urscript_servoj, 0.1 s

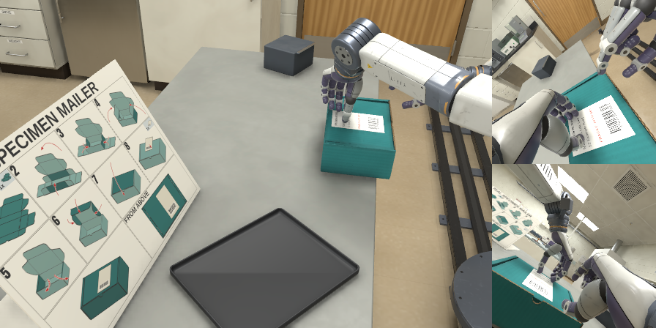R joints 29 12 -67 124 -50 -89 60, 502 7 905, 77 -6 -64, 64 -3 77, 24, tips 15 20 124, 15 74 125, 7 43 74, -10 40 66, -21 39 59. L joints 78 25 -75 70 102 -69 -46, 621 41 872, 0 0 -100, -8 100 0, 34, tips 13 -23 124, 21 -71 125, 4 -73 127, -13 -72 122, -28 -74 109. Torso joints 596. Base. Camera 715 996 1374, 11 -81 -57, -99 -14 0
servoj([0.4989, 0.2064, -1.1632, 2.1582, -0.8706, -1.5455, 1.0395]) # right
rq_move(192) # right
set_thumb([0.015, 0.020, 0.124]) # right
set_index([0.015, 0.074, 0.125]) # right
set_middle([0.007, 0.043, 0.074]) # right
set_ring([-0.010, 0.040, 0.066]) # right
set_little([-0.021, 0.039, 0.059]) # right
servoj([1.3687, 0.4325, -1.3055, 1.2236, 1.7855, -1.1976, -0.7996]) # left
rq_move(165) # left
set_thumb([0.013, -0.023, 0.124]) # left
set_index([0.021, -0.071, 0.125]) # left
set_middle([0.004, -0.073, 0.127]) # left
set_ring([-0.013, -0.072, 0.122]) # left
set_little([-0.028, -0.074, 0.109]) # left
set_torso([0.596])
set_base([0.000, 0.000, 0.0000])

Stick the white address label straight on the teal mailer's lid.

servoj([0.4911, 0.4129, -1.0454, 2.3735, -0.5907, -1.4746, 0.9807]) # right
rq_move(187) # right
set_thumb([0.015, 0.018, 0.124]) # right
set_index([0.015, 0.075, 0.126]) # right
servoj([1.3617, 0.5241, -1.3119, 1.4164, 1.7658, -1.1721, -0.6923]) # left
rq_move(161) # left
set_thumb([0.015, -0.022, 0.124]) # left
set_middle([0.004, -0.072, 0.126]) # left
set_base([0.000, 0.000, -0.0003])
